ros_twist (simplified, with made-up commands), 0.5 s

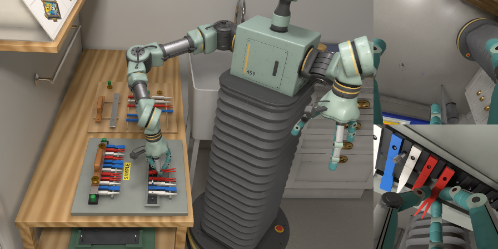R 499 -163 860, -12 15 -98, -78 -63 0, 13, tips 0 -16 147, 11 8 146, -12 8 146. L 512 367 1259, 0 0 -100, 0 -100 0, 142, tips 0 82 147, 71 -41 147, -71 -41 147. Base. Camera 1352 494 1818, -69 -45 -57, -59 81 7

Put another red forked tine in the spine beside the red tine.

right_twist: {linear: {x: -0.001, y: 0.001, z: -0.012}, angular: {x: 0.06, y: -0.04, z: 0.00}}
right_gripper: {position: 0.000}
right_thumb: {thumb_x: 0.000, thumb_y: 0.000, thumb_z: 0.000}
right_index: {index_x: -0.002, index_y: 0.002, index_z: 0.000}
right_middle: {middle_x: 0.000, middle_y: 0.000, middle_z: 0.000}
left_twist: {linear: {x: 0.000, y: 0.000, z: 0.000}, angular: {x: 0.00, y: 0.00, z: 0.00}}
left_gripper: {position: 0.142}
left_thumb: {thumb_x: 0.000, thumb_y: 0.000, thumb_z: 0.000}
left_index: {index_x: 0.000, index_y: 0.000, index_z: 0.000}
left_middle: {middle_x: 0.000, middle_y: 0.000, middle_z: 0.000}
cmd_vel: {linear: {x: 0.000, y: 0.000}, angular: {z: 0.000}}
